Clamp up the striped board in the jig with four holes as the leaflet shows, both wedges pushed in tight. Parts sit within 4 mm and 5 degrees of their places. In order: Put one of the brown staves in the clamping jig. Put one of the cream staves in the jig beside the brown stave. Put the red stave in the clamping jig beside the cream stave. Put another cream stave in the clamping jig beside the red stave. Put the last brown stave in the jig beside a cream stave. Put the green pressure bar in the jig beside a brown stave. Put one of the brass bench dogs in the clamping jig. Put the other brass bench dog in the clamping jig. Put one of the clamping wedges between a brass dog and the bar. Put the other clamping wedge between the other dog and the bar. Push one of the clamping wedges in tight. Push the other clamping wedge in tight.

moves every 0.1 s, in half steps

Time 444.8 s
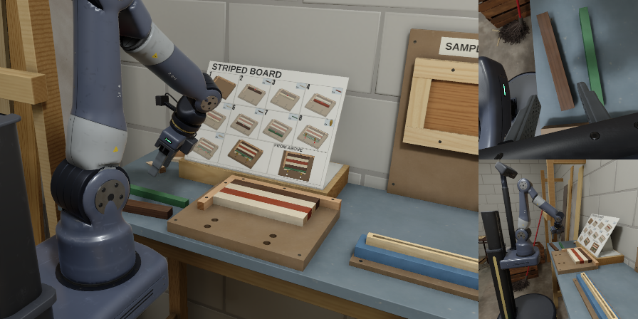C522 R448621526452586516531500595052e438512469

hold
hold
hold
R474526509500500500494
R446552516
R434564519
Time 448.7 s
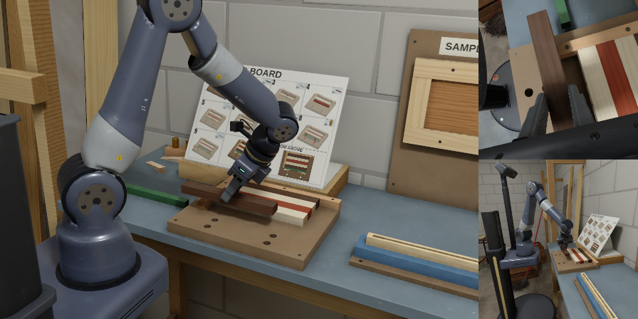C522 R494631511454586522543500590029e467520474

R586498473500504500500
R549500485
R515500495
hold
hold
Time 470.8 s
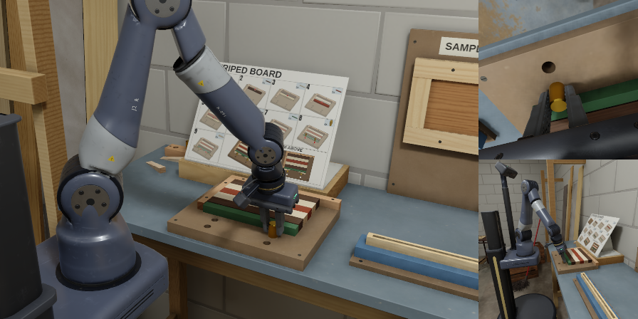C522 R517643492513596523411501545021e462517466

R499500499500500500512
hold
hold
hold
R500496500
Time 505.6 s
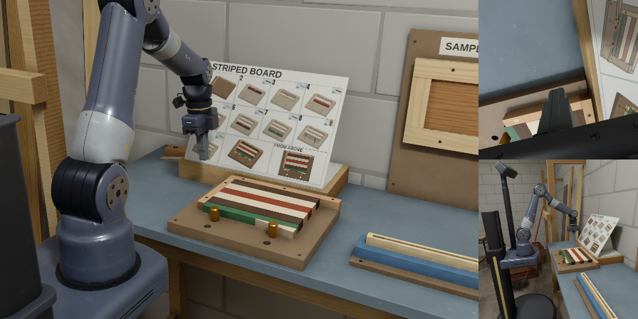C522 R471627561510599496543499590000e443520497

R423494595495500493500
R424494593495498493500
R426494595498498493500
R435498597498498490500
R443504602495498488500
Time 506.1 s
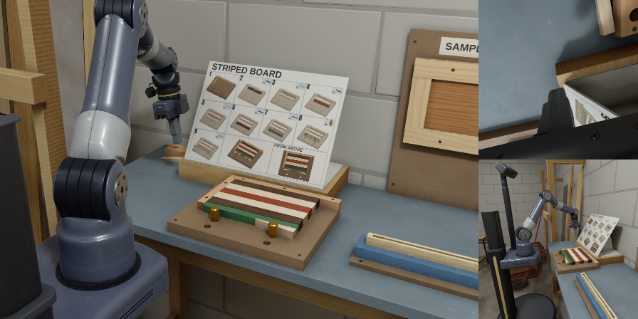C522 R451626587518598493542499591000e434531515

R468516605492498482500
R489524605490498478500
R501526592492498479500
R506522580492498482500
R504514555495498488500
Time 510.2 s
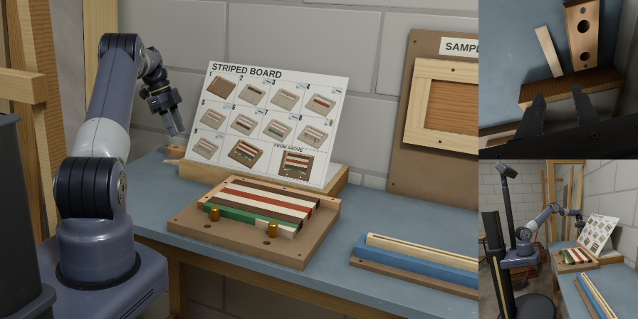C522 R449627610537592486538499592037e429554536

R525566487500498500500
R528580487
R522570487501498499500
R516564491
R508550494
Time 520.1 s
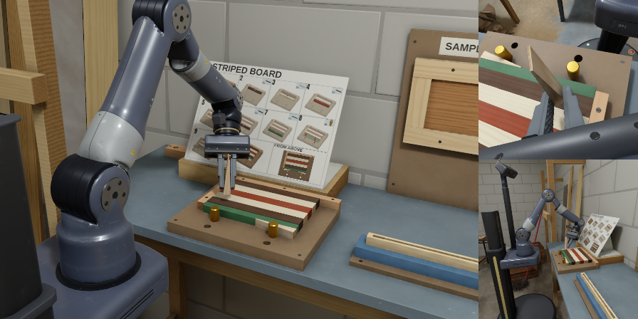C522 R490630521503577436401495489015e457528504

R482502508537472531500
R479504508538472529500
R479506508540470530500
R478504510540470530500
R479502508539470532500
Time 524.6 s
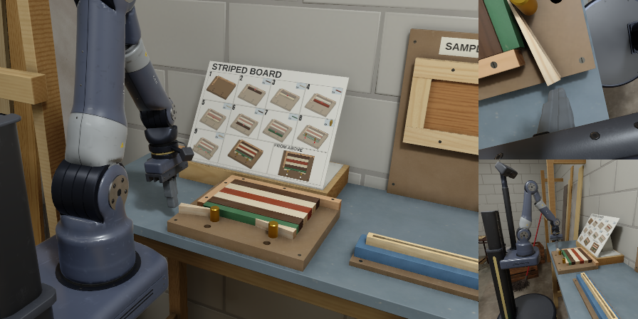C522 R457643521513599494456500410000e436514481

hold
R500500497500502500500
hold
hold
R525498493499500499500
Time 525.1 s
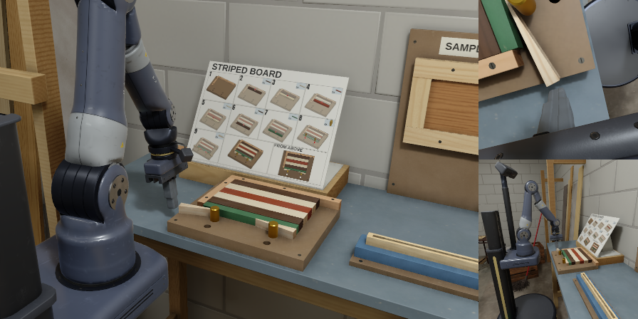C522 R457644521513599494455501410000e436514481

R549496487
R554496484500502500500
R546498485
R535500488
R523500489
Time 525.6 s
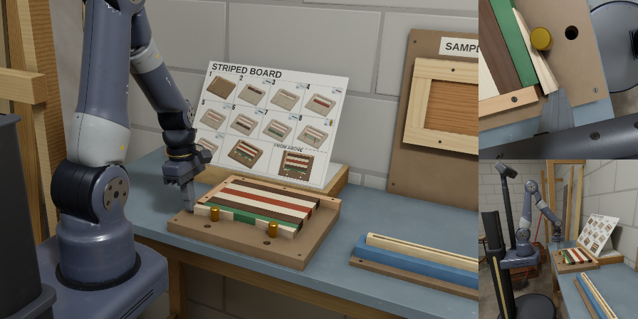C522 R469643517513599493455500411000e440514480

R515500492
R512500492
R514502494
R516502491
R515502492
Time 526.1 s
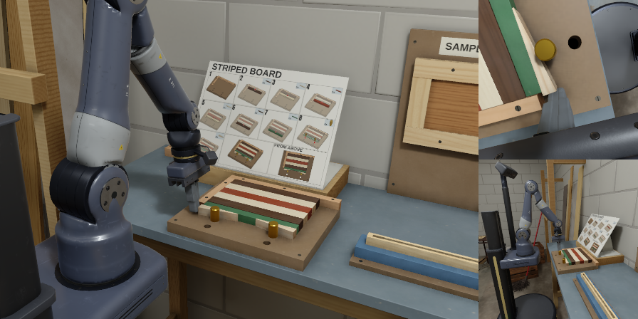C522 R471643516513599494455500411000e442514480

hold
R514502494498500496500
hold
hold
R497500500
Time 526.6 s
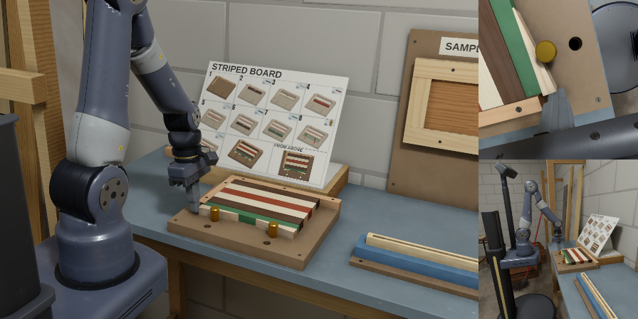C522 R471643516513599494455501411000e442514480

R485492508
R481460510
R490432505500500500500
R529438480503500505500
R570462458505500512500
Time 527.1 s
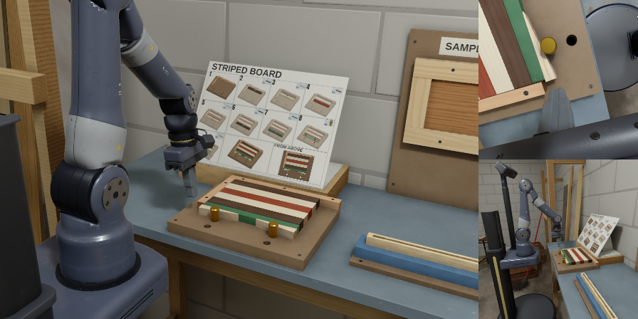C522 R470634517513599494455501411000e436512470

R595482445508500515500
R603494442508500515500
R606500442508500515500
R607502443506500514500
R607506443505500510500
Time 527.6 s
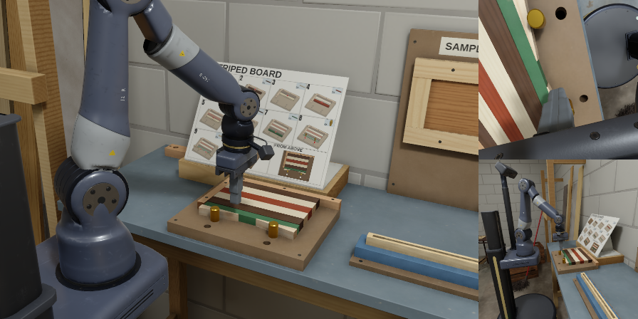C522 R496630503499600501455500411000e447513469

R610510446505500510500
R609514447503500508500
R610516449503500505500
R597516455503500505500
R579514463
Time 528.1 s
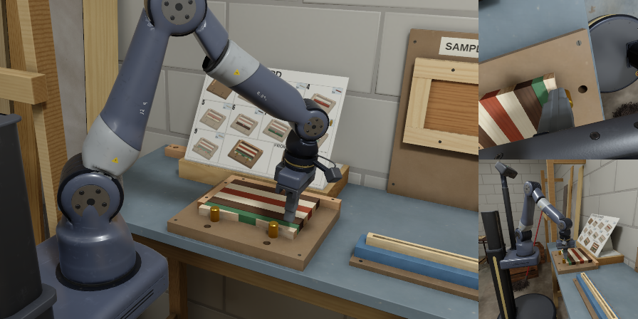C522 R525633488491599505455500411000e470521468

R544508481
hold
hold
hold
hold
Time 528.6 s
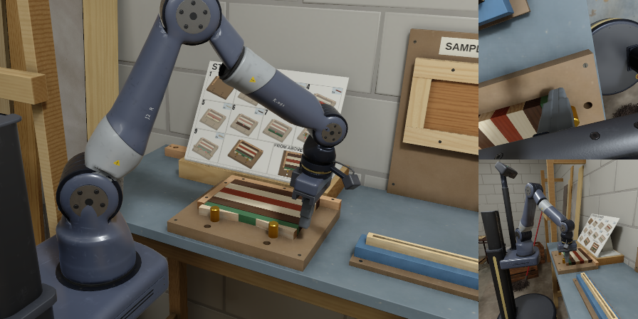C522 R533635485490599505455500411000e475524467

hold
hold
R499500501
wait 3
R497520503501500501500
R496540504500498503500
R495540506
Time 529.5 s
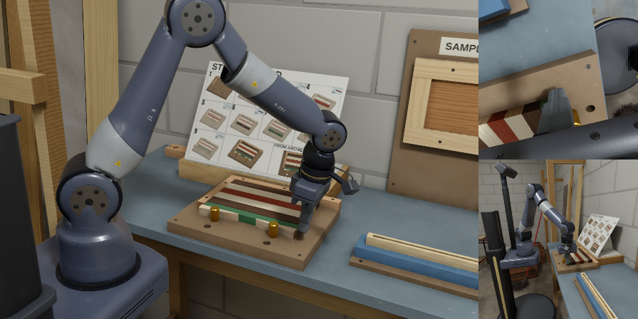C522 R533638485489599506455500411000e477525468

R492530506
R488516505
R486506506
R486500506
R486502506
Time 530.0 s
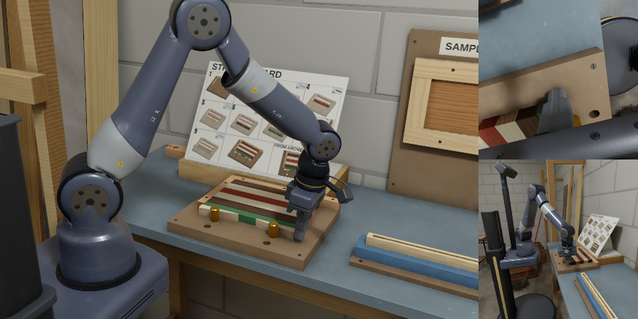C522 R531644487489599505455500410000e478526469

R482502508
R478502510
hold
R479504508
hold
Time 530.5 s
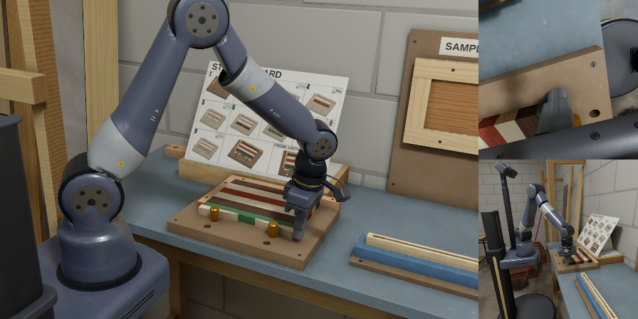C522 R530644487491599505455500411000e477525469

hold
R496502499
R512494492
R522466487
R516438491
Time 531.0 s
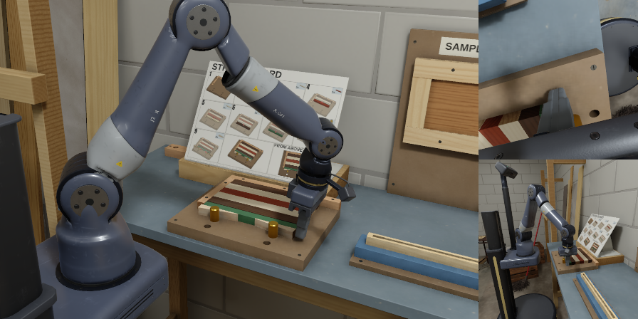C522 R532641486489599505456500410000e478526469

R474438511499500499500
R431456535498500496500
R405480549497500495500
R395494551495500493500
R391502553495500493500
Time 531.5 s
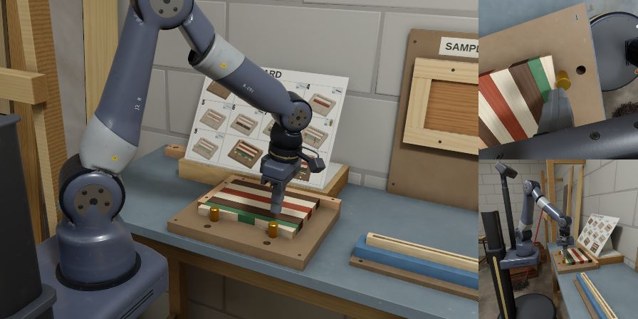C522 R515631495493600503455499410000e460517470

R390504554497500492500
R393508554495500490500
R394510553494500489500
R394514553494500486500
R397516552494500486500
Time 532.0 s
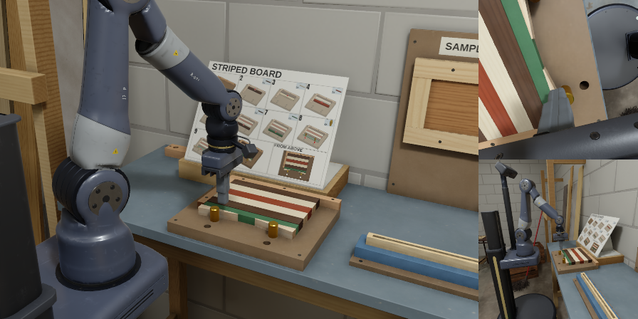C522 R485634509504600497455499411000e443513471

R405516549494500486500
R417516541494500486500
R452510524
R485504508499500499500
hold
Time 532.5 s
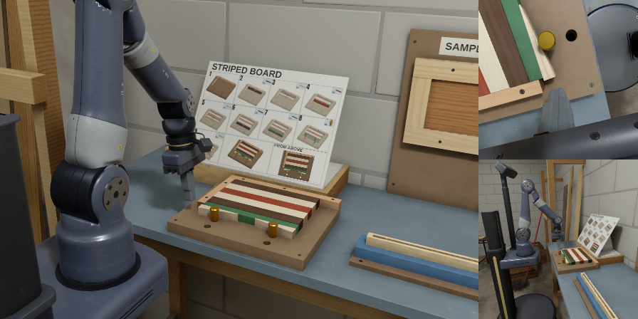C522 R468637518514599493455500410000e437512475

hold
hold
hold
R503500500
hold
hold
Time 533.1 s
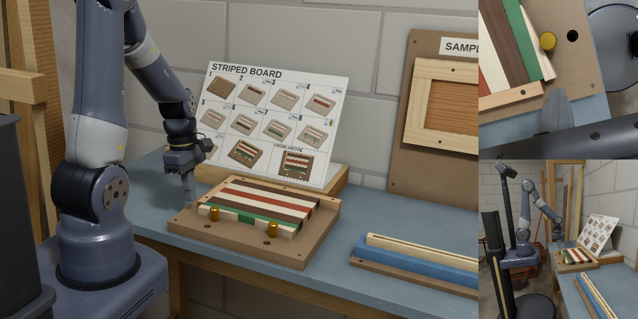C522 R469637518513599493455499410000e438513475

hold
R503522497
R507542495
R512534495
R514514494501500499500
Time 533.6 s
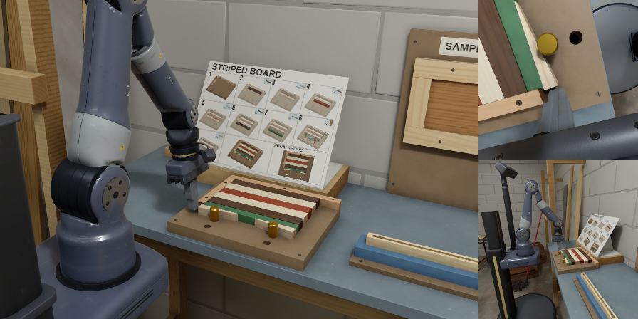C522 R471643517513599493455499410000e441514480

R514504491
R512502492
R515502492
R518502492500500500500
hold
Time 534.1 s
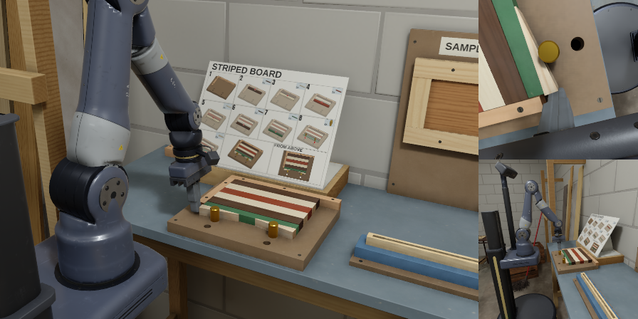C522 R472644516512599494455500410000e442514480

R515502492
hold
hold
R497500500
R483492507498500496540
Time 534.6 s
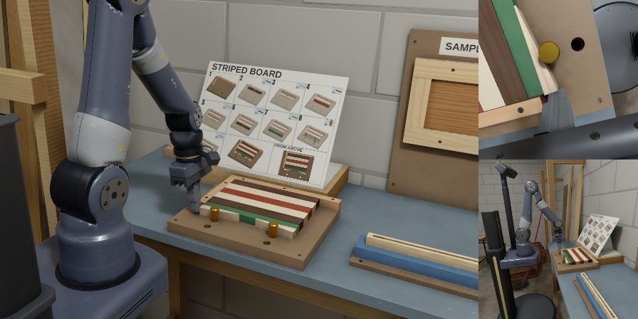C522 R472644517512599494455500411000e442514480

R477460511498500496540
R477426511499500499540
R478402504500500500540
R476396500500500500540
R474404493500500500540
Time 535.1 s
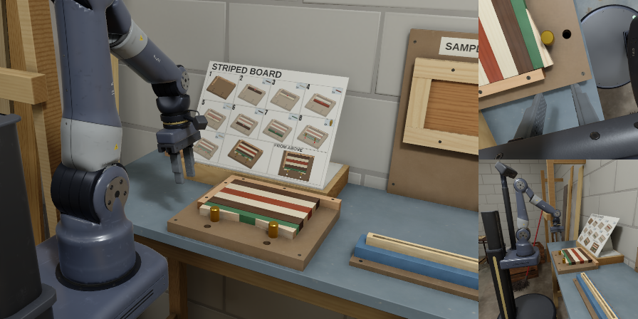C522 R465621518514599494455501410041e431511463

R477424490499500501540
R487458494499500501540
R497488497500500500540
R501500501500500500540
R503500500500500500538
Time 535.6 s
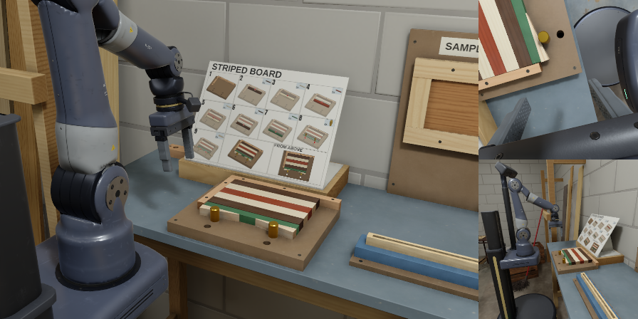C522 R462613517514599493455500410086e427511454

hold
hold
R500500500
hold
hold
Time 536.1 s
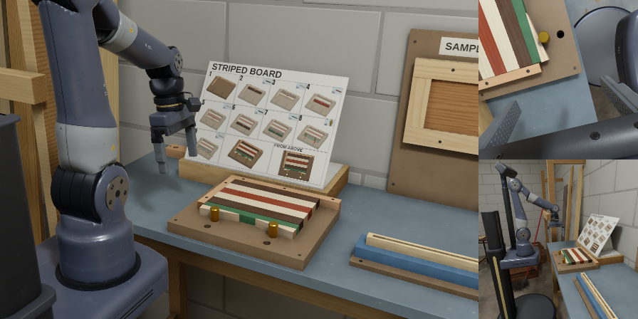C522 R462613517514599493455500410110e427511455

hold
hold
hold
hold
hold
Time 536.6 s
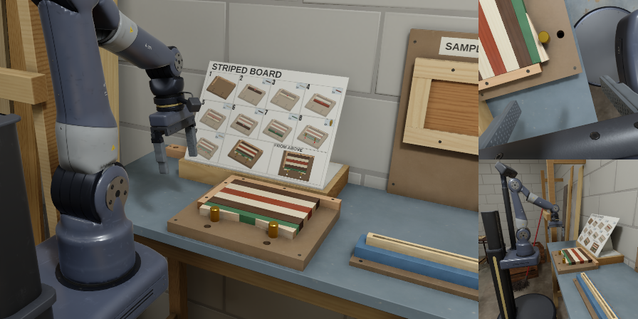C522 R462613517514599493455500410110e427511455

done
